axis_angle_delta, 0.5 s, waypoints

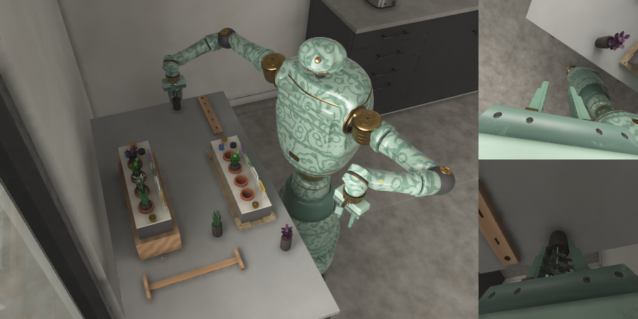R 292 -691 64, -1 -1 -100, 94 -35 -1, 38. L 330 408 242, -1 1 -100, -5 -100 0, 38. Base. Camera 1163 839 1438, -44 -53 -72, -77 64 0

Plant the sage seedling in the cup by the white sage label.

right position: 0.3 1.1 2.5; rotation: 0.23 -0.97 0.05 0.8; gripper: 0.0
left position: 0.1 0.0 0.0; rotation: 0.27 0.49 -0.83 0.3
base: 0.0 0.0 0.0
